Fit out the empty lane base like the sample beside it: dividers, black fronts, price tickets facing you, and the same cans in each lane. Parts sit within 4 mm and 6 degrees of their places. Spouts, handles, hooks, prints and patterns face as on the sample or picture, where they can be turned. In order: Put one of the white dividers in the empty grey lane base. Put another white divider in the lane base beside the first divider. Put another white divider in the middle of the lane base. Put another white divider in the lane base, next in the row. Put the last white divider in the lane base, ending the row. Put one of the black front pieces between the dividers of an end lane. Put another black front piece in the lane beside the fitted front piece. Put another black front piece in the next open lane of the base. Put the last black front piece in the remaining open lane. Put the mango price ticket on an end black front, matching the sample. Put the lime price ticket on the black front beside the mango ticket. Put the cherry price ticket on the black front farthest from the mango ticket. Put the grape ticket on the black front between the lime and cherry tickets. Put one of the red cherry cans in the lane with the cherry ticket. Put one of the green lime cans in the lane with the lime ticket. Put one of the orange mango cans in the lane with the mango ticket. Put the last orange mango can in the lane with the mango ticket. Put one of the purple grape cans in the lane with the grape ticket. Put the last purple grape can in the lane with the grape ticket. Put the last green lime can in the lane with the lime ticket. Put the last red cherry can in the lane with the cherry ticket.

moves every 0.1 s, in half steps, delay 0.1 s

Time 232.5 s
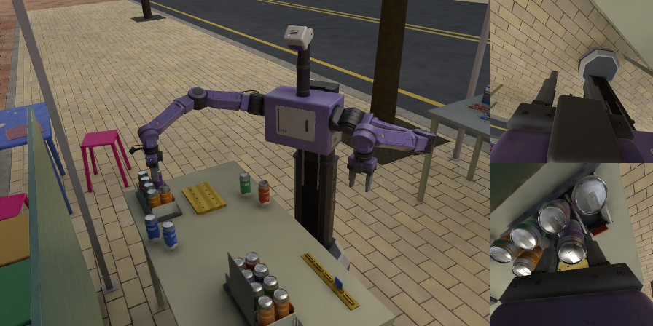C530 R384734637499600500489500599049e433663704 L597710561500600500421500561053e666684599

R501522502
hold
R502500499
R501500497
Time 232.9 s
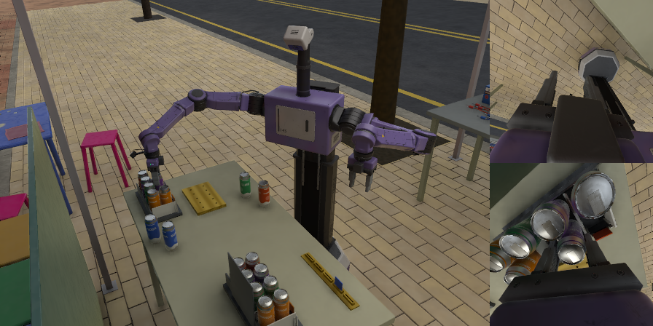C530 R384738637499600500489500599049e432665704 L597710561500600500421500561053e666684599

L500500500
hold
R502502499497500499510
R502502499497500499506
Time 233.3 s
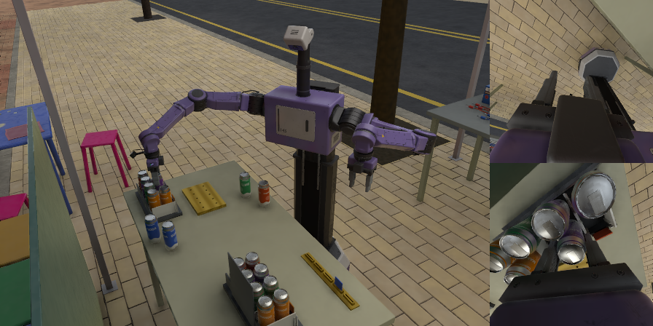C530 R384738637499600501490499599049e432665703 L597710561500600500421500561053e666684599

hold
R498500501500500500500
hold
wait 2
R500486500
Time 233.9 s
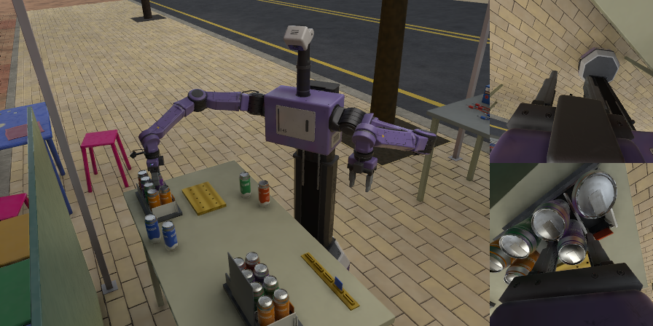C530 R384738637499600500489500599055e432665704 L597710561500600500421500561053e666684599

R500470500
R500444500
R501430502
R503436501
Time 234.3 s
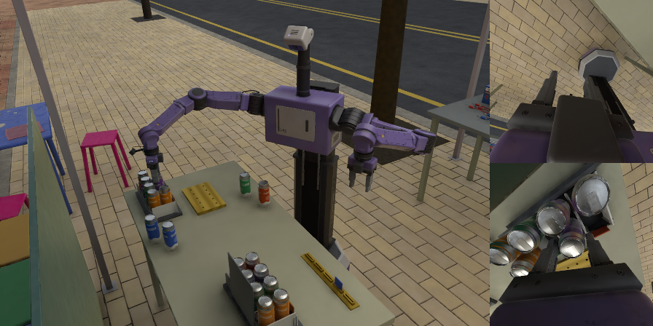C530 R384732637499600500489500599055e433664704 L597710561500600500421500561053e666684599

R505454502500500500517 L500500500
R522478501
R544494500
R582502498500502500500
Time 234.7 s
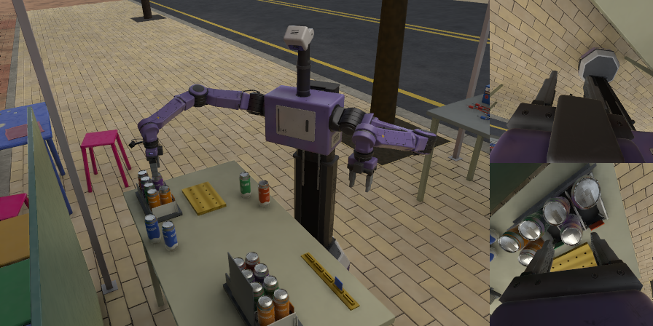C530 R386725637499600500489500599072e433660706 L597710561500600500421500561053e666684599

R616502498500504500500
R646502497
R661502497499504498500
R668502498501506497500
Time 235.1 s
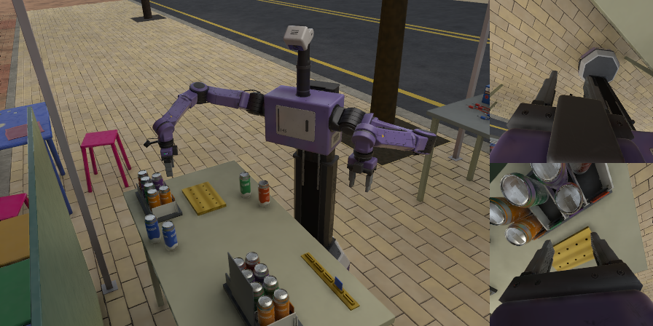C530 R401725637499600500491500600072e434660714 L597710561500600500421500561053e666684599

R670502497501506497500
R671502499501506497500
R671504499499506498500
R672504501
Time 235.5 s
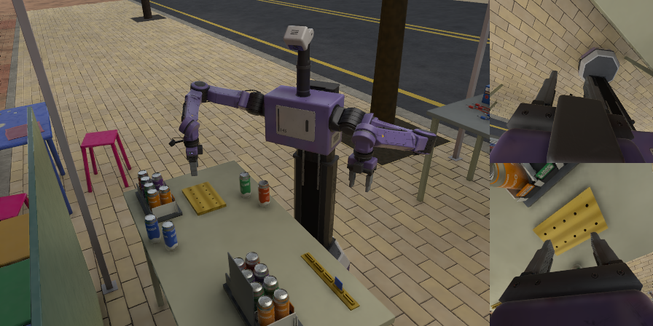C530 R433726636499600500495500600072e434660719 L597710561500600500421500561053e666684599

R674504500501506497500
R673504498
R670504497501506497500e500482432
R656504499e502486427
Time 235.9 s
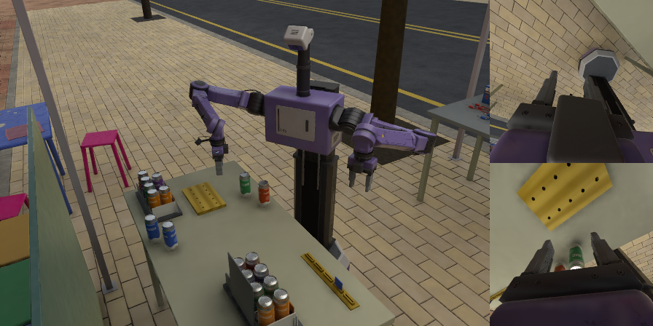C530 R462726636499600500498500600072e434658715 L597710561500600500421500561053e666684599

R639504500499504498500
R604504501
R572504498
R539502498
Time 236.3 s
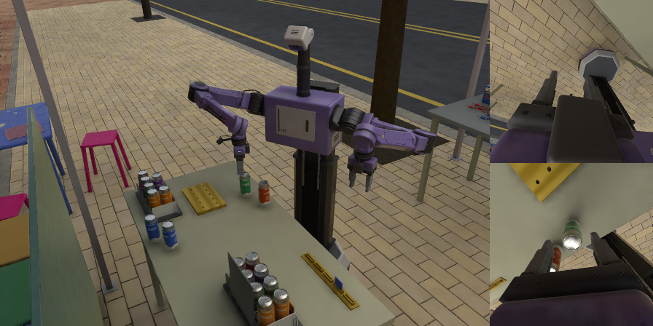C530 R484727636499600500500500600072e435655703 L597710561500600500421500561053e666684599

hold
R504500500501500497500
hold
hold
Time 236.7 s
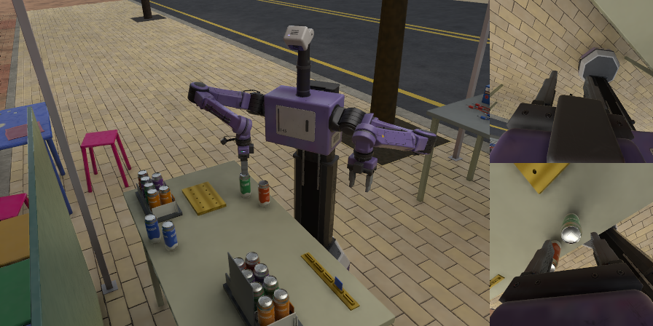C530 R487727635500600500500500600072e435655699 L597710561500600500421500561053e666684599

hold
R497510499
R494522501
R494542501500502500500
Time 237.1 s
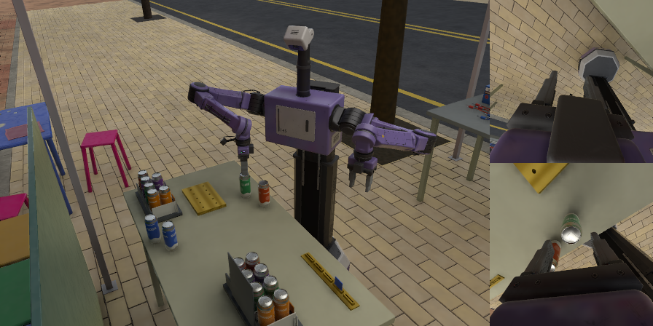C530 R487728635500600500500500600072e435655699 L597710561500600500421500561053e666684599

R496556502
R498562501
R500556500
R500538500
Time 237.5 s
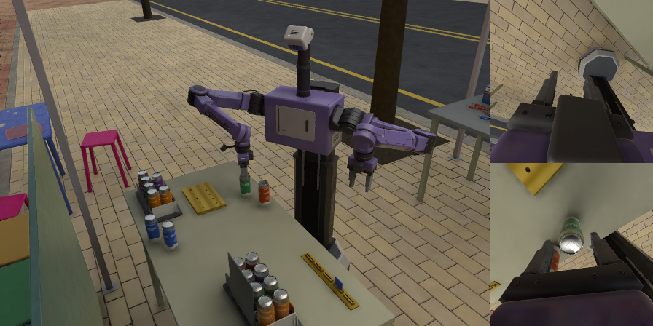C530 R486737636500600500501500600072e434658698 L597710561500600500421500561053e666684599

hold
hold
R500500500500500500492
hold
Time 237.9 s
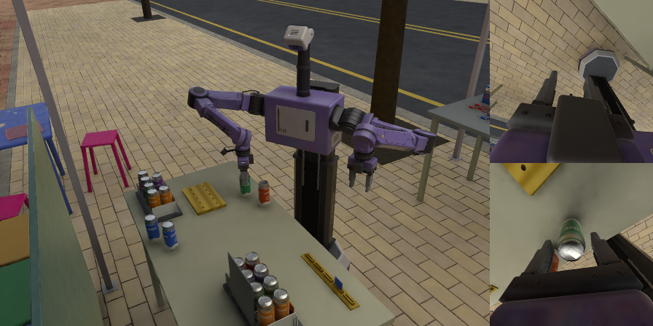C530 R486741635500600500501500600071e434660696 L597710561500600500421500561053e666684599

R500500500500500500492
hold
R500500500500500500492
hold
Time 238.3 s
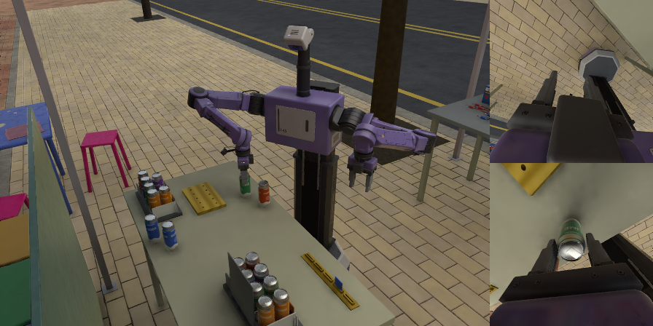C530 R486741635500600500501500600055e434660696 L597710561500600500421500561053e666684599

R500500500500500500492
hold
R500500500500500500492
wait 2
R500486500
R498468501
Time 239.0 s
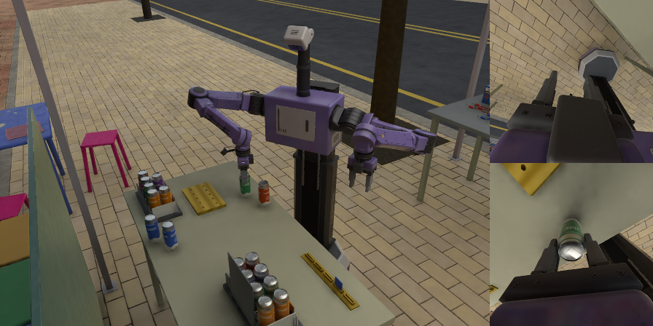C530 R486741635500600500501500600048e434660696 L597710561500600500421500561053e666684599

R496434500
R489404501
R465376496498502501500
R437364491500504500500
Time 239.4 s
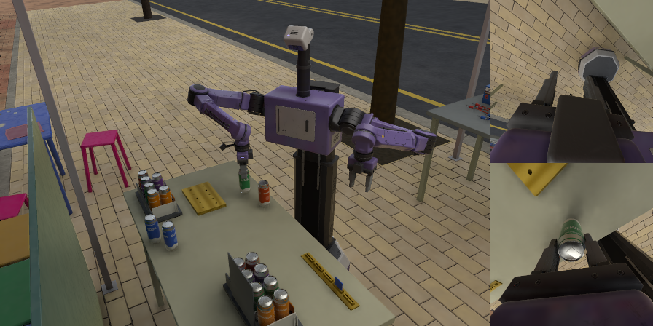C530 R485732635500600500501500600048e435656699 L597710561500600500421500561053e666684599

R398364487500506500500
R367376484500508500500
R346404480500510500500
R334434479500510500500
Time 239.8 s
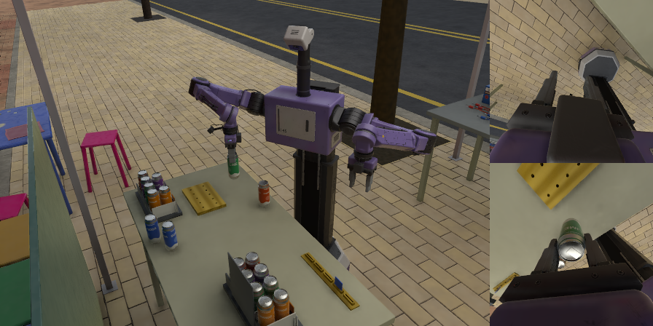C530 R471710634500600500504500600048e436651710 L597710561500600500421500561053e666684599

R330464479500510500500
R327486478501512502500
R327496478501512502500
R325500479501512502500
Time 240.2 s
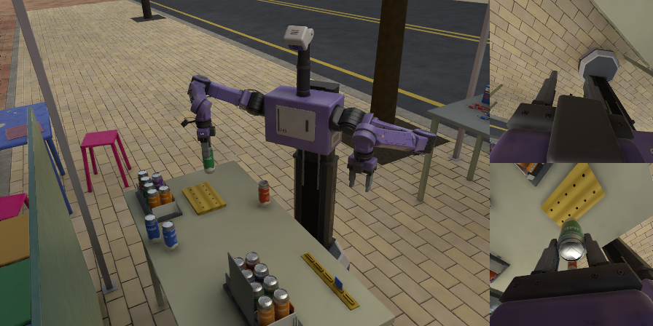C530 R447701630501600500508500600048e436650714 L597710561500600500421500561053e666684599

R325502479499510503500
R328502480499510503500
R337502480499510503500
R353502481501510502500
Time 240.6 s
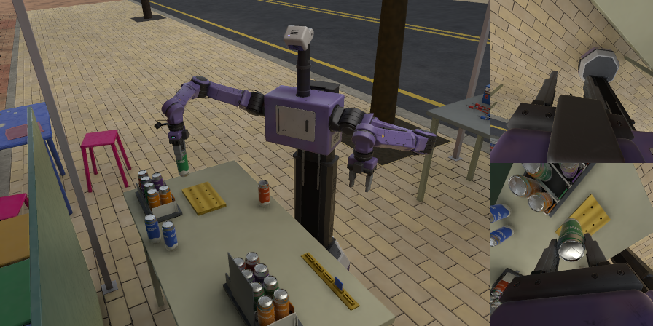C530 R415701626501600500516500599048e436650708 L597710561500600500421500561053e666684599

R385502484
R418502489500506504500
R451506494 L503500501
R475510498
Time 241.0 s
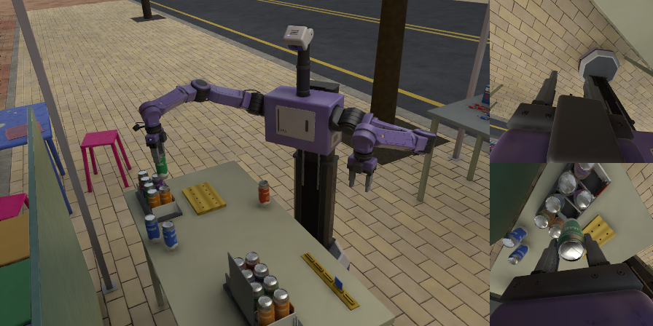C530 R394701623501600500520500598048e437651695 L597710561500600500421500561053e666684599

hold
R498506501500500500500
hold
hold
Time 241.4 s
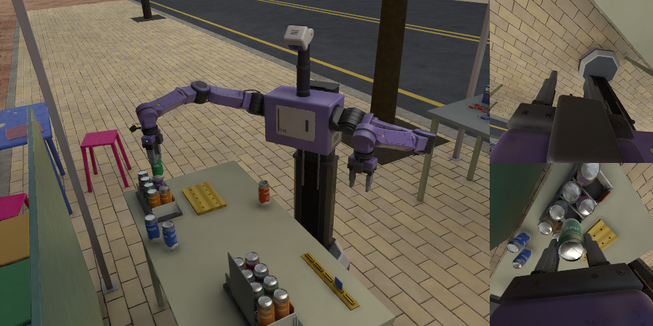C530 R391703623500600499521501598048e437652693 L597710561500600500421500561053e666684599

hold
R501504502 L500500500
R501512502
R500534500502500499500
R500558500
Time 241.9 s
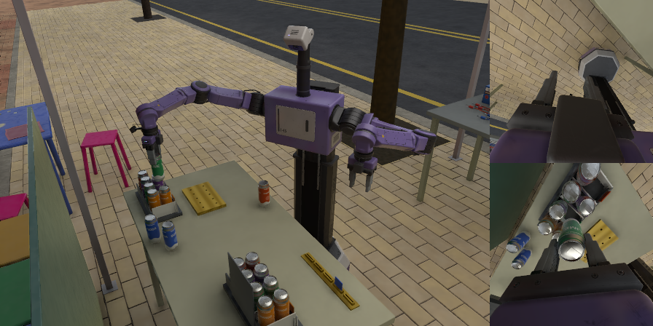C530 R391703623500600500521500598048e437652694 L597710561500600500421500561053e666684599

R500582500
R500596500
R501602502
R501600502
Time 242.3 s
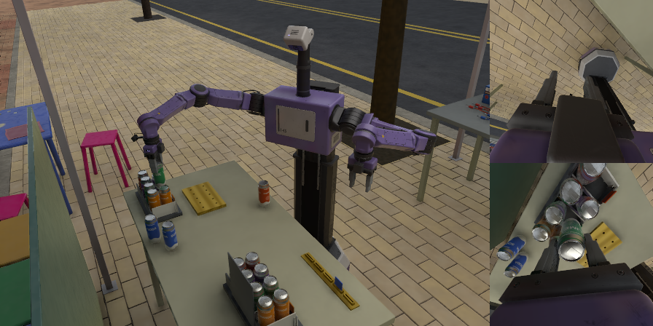C530 R391713623501600501521499598048e435657694 L597710561500600500421500561053e666684599

R501584502
R500566500
R502550499
R500540500
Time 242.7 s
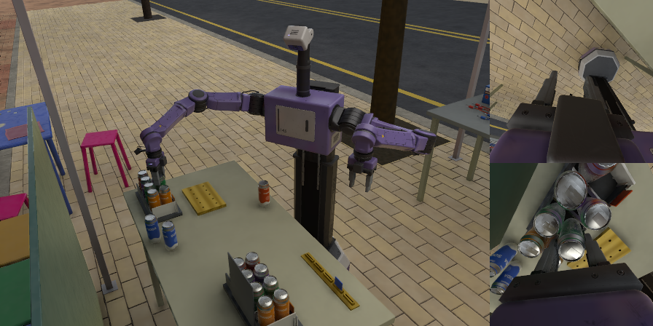C530 R391731623501600500521499598048e434663694 L597710561500600500421500561053e666684599

R501526502
hold
R502502499
hold
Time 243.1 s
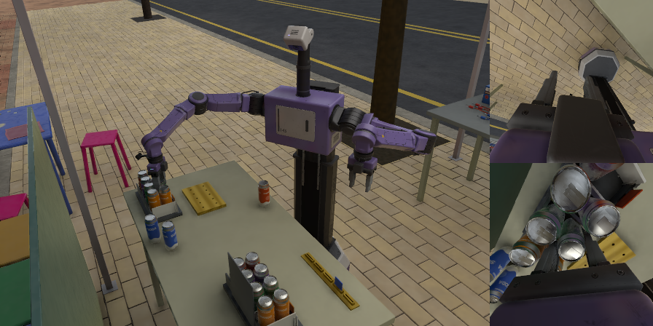C530 R391736623500600500521500598048e434665694 L597710561500600500421500561053e666684599

R501500497500500500500
hold
hold
R500502500500500500510
R500502500500500500504
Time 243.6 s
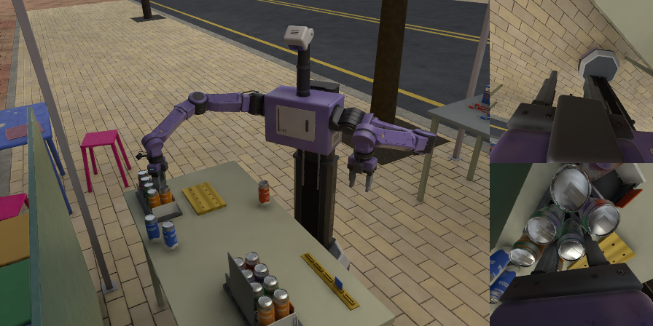C530 R391736623500600501521499598048e434665693 L597710561500600500421500561053e666684599

hold
R500500500
hold
hold
R500484500
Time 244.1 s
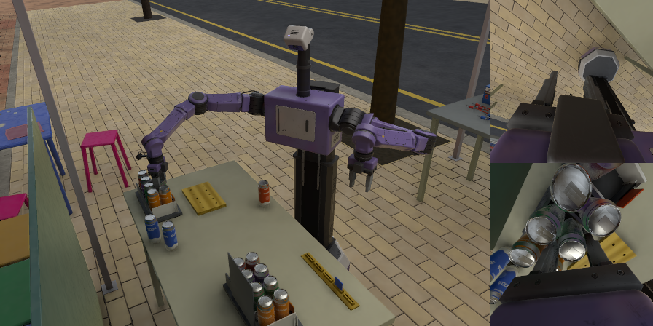C530 R391736623500600501521499598052e434665693 L597710561500600500421500561053e666684599

R498468501
R498444501
R501434502
R507444501
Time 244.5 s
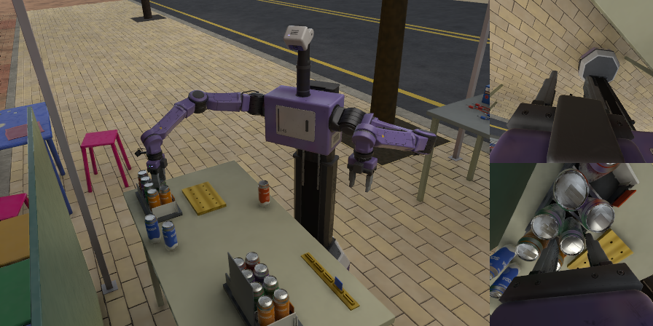C530 R391731623500600500521500598052e434663694 L597710561500600500421500561053e666684599

R519464498500500500520
R545486497
R577498496
R618502493
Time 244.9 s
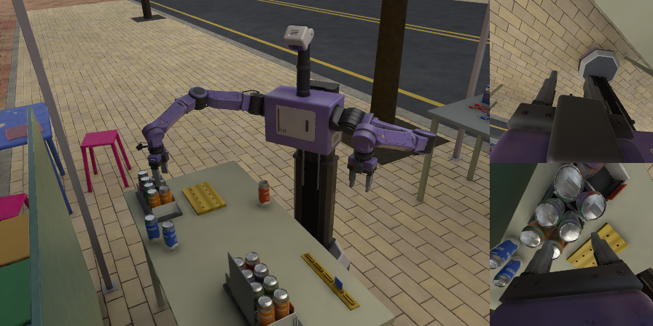C530 R395725623500600500521500598072e434660696 L597710561500600500421500561053e666684599

R650502491
R671502490
R679502488e499498518
R682502489
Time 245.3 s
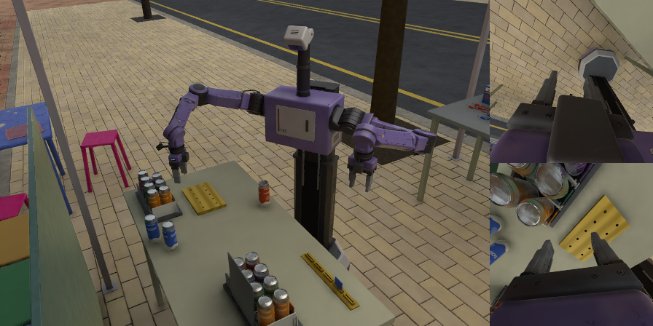C530 R420725621499600500521500598072e434658703 L597710561500600500421500561053e666684599

R682504489
R682504489
R684504489
R684504489
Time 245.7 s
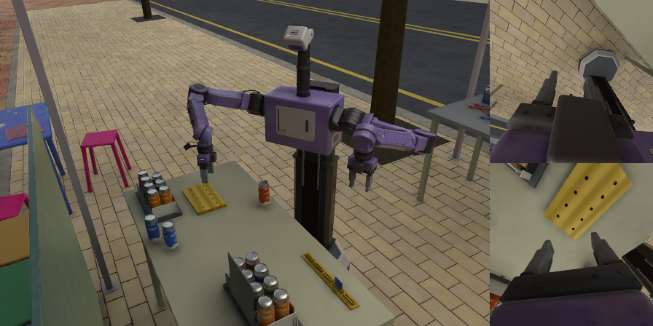C530 R450726619499600500521500598072e434657701 L597710561500600500421500561053e666684599

R684504489
R684504489
R680504490
R669504491
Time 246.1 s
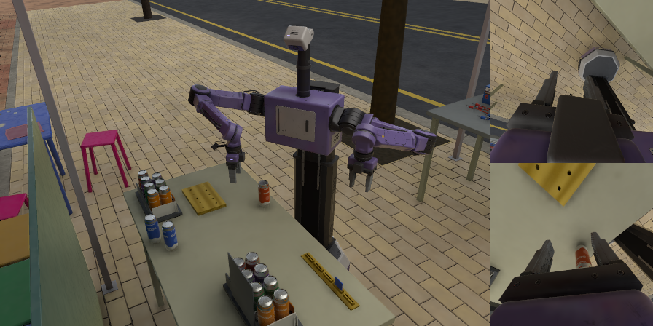C530 R480726617499600501521500598072e437655689 L597710561500600500421500561053e666684599

R652502490
R618502493
R581502494
R545502497
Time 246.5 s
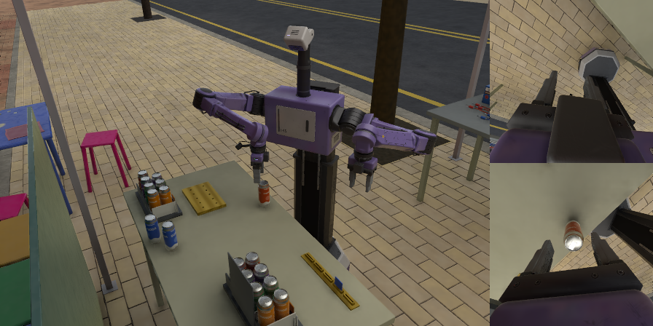C530 R504727616499600501521500598072e444654673 L597710561500600500421500561053e666684599

R519502498
hold
hold
hold
R497510499499500498500
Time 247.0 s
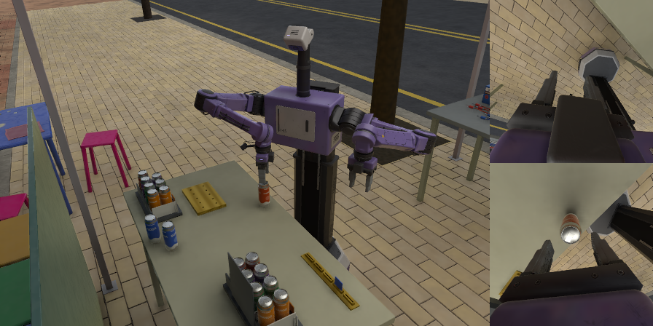C530 R508727615500600501521500598072e447654670 L597710561500600500421500561053e666684599

R494522501499502498500
R494542501
R496556502
R498562501
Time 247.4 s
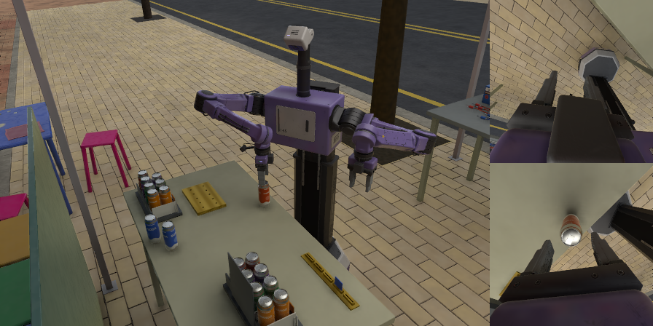C530 R507730615500600500522500598072e446656670 L597710561500600500421500561053e666684599

R500558500
R500538500
R500520500
hold
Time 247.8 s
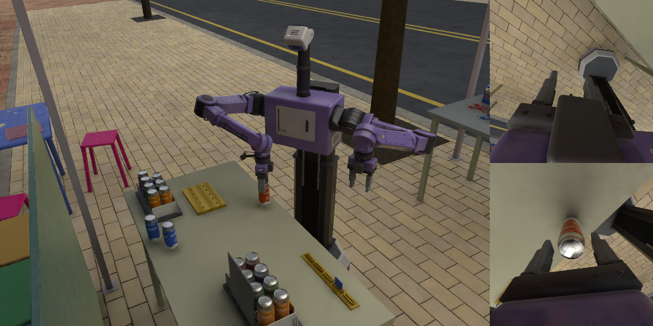C530 R507739615501600500522499598072e446660668 L597710561500600500421500561053e666684599

R501500502498500501492
hold
R500500500500500500492
R498500501500500500492
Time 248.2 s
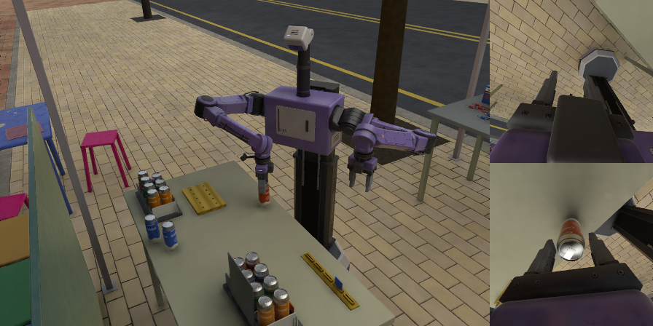C530 R507740616500600500522500598064e446661668 L597710561500600500421500561053e666684599

R498500501500500500492
R500500500500500500492
R500500500500500500492
hold
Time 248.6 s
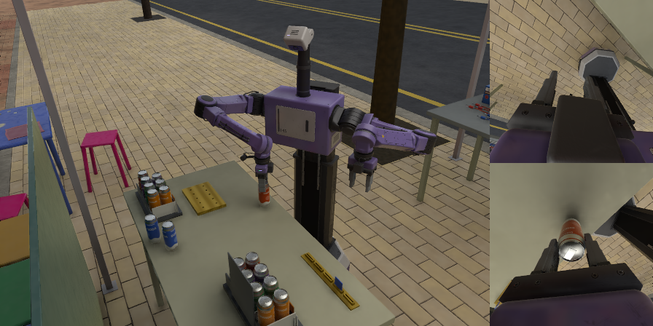C530 R507741616500600500522500598049e446661668 L597710561500600500421500561053e666684599

R500500500500500500492
R500500500500500500492
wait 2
R500484500
R498466501
R494428501
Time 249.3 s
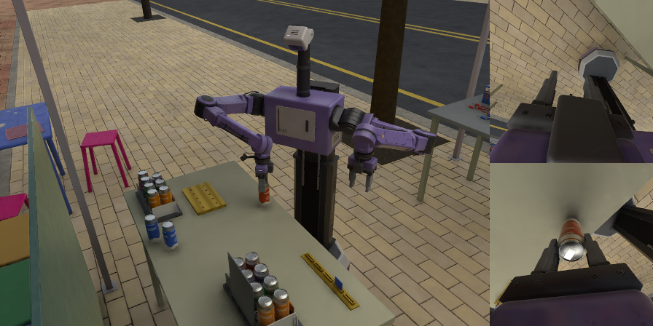C530 R507740615500600500522500598049e446661668 L597710561500600500421500561053e666684599

R485396505500496500500
R459366512500488500500
R426354521500478500500
R387360532500466500500
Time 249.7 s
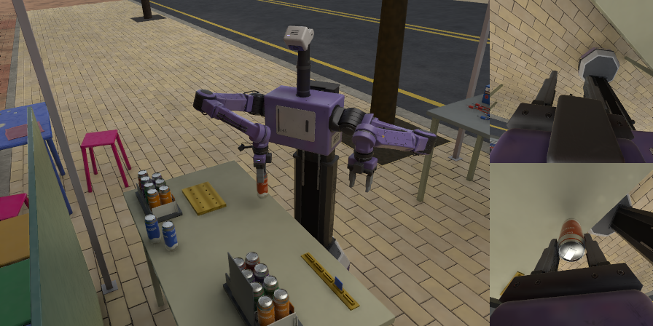C530 R505725616500600500520500598049e445653673 L597710561500600500421500561053e666684599

R355378540500458500500
R336414546500452500500 L498498501
R328446548500448500500
R326476548501448502500
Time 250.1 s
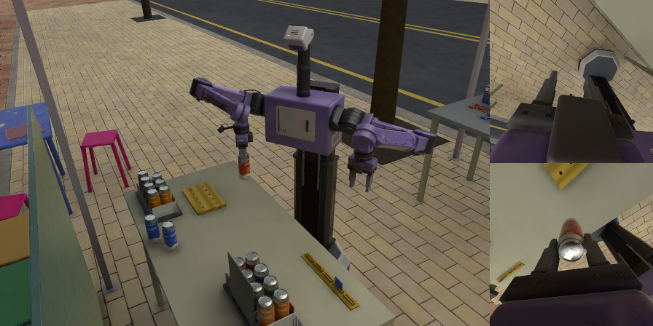C530 R483704622501600499498501600049e439646694 L597710561500600500421500561053e666684599

R324490547501448502500
R324498547501448502500
R322500548501446502500
R322502548501446502500
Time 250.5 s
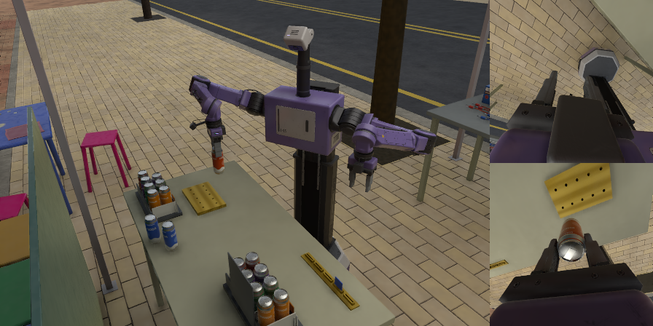C530 R454701630501600500468501595049e436650712 L597710561500600500421500561053e666684599

R322502548501448502500
R324502547501448502500
R324502547501448502500
R322502548501446502500
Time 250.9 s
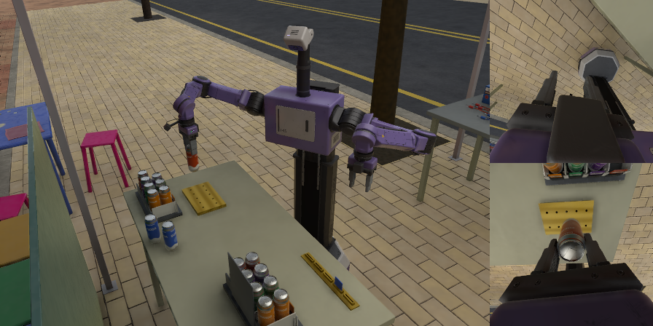C530 R425701637501600500441501581049e436653720 L597710561500600500421500561053e666684599

R323502550501448502500
R331502549501450502500
R344502543499454503500
R373500536499462503500
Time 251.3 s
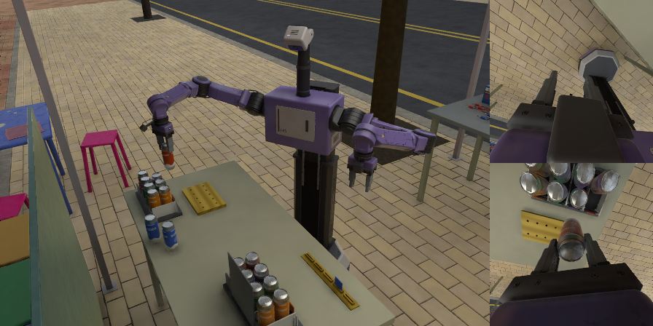C530 R396702645502600500420501560049e436653718 L597710561500600500421500561053e666684599

R407502527500472504500
R446504516502484504500
R474510505501492502500 L503500501
hold
